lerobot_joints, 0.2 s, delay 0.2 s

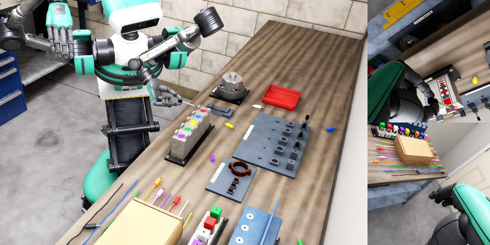R joints 153 58 -80 98 -81 109 -138, 430 -253 1239, 0 0 -100, 100 0 0, 96, tips 15 -12 123, 21 106 124, 4 106 125, -13 107 122, -28 104 102. L joints 150 16 -115 130 92 -101 -24, 410 140 982, 62 78 -4, -8 11 99, 2, tips 16 -35 124, 16 -57 125, 6 -45 63, -10 -43 56, -22 -41 51. Torso joints 152. Base. Camera 1590 -231 1744, -78 26 -57, 27 96 7
{"right_j1.pos": 153.0, "right_j2.pos": 58.2, "right_j3.pos": -79.6, "right_j4.pos": 98.5, "right_j5.pos": -80.5, "right_j6.pos": 109.0, "right_j7.pos": -137.6, "right_grip.pos": 100, "right_thumb_x.pos": 15.0, "right_thumb_y.pos": -12.0, "right_thumb_z.pos": 123.1, "right_index_x.pos": 21.1, "right_index_y.pos": 105.6, "right_index_z.pos": 124.2, "right_middle_x.pos": 4.0, "right_middle_y.pos": 106.3, "right_middle_z.pos": 125.3, "right_ring_x.pos": -12.5, "right_ring_y.pos": 106.7, "right_ring_z.pos": 121.6, "right_little_x.pos": -28.1, "right_little_y.pos": 104.4, "right_little_z.pos": 102.2, "left_j1.pos": 149.8, "left_j2.pos": 16.3, "left_j3.pos": -114.8, "left_j4.pos": 130.3, "left_j5.pos": 91.8, "left_j6.pos": -100.5, "left_j7.pos": -23.6, "left_grip.pos": 2, "left_thumb_x.pos": 15.9, "left_thumb_y.pos": -34.6, "left_thumb_z.pos": 124.0, "left_index_x.pos": 15.9, "left_index_y.pos": -57.4, "left_index_z.pos": 125.1, "left_middle_x.pos": 6.4, "left_middle_y.pos": -45.4, "left_middle_z.pos": 63.2, "left_ring_x.pos": -9.9, "left_ring_y.pos": -43.1, "left_ring_z.pos": 56.1, "left_little_x.pos": -21.9, "left_little_y.pos": -41.4, "left_little_z.pos": 50.9, "t1.pos": 151.7, "forward.pos": 0.0, "left.pos": 0.0, "turn_left.pos": 0.0}

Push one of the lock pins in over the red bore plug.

{"right_j1.pos": 153.0, "right_j2.pos": 58.2, "right_j3.pos": -79.6, "right_j4.pos": 98.5, "right_j5.pos": -80.5, "right_j6.pos": 109.0, "right_j7.pos": -137.6, "right_grip.pos": 100, "right_thumb_x.pos": 14.9, "right_thumb_y.pos": -12.0, "right_thumb_z.pos": 123.1, "right_index_x.pos": 21.1, "right_index_y.pos": 105.6, "right_index_z.pos": 124.2, "right_middle_x.pos": 3.9, "right_middle_y.pos": 106.3, "right_middle_z.pos": 125.3, "right_ring_x.pos": -12.6, "right_ring_y.pos": 106.7, "right_ring_z.pos": 121.6, "right_little_x.pos": -28.2, "right_little_y.pos": 104.3, "right_little_z.pos": 102.2, "left_j1.pos": 149.7, "left_j2.pos": 16.8, "left_j3.pos": -116.4, "left_j4.pos": 131.8, "left_j5.pos": 89.5, "left_j6.pos": -100.3, "left_j7.pos": -27.7, "left_grip.pos": 0, "left_thumb_x.pos": 17.3, "left_thumb_y.pos": -45.5, "left_thumb_z.pos": 120.8, "left_index_x.pos": 18.1, "left_index_y.pos": -46.8, "left_index_z.pos": 121.3, "left_middle_x.pos": 6.3, "left_middle_y.pos": -45.1, "left_middle_z.pos": 63.3, "left_ring_x.pos": -10.1, "left_ring_y.pos": -42.9, "left_ring_z.pos": 55.8, "left_little_x.pos": -21.5, "left_little_y.pos": -41.4, "left_little_z.pos": 50.9, "t1.pos": 151.7, "forward.pos": -0.1, "left.pos": 0.0, "turn_left.pos": 0.0}
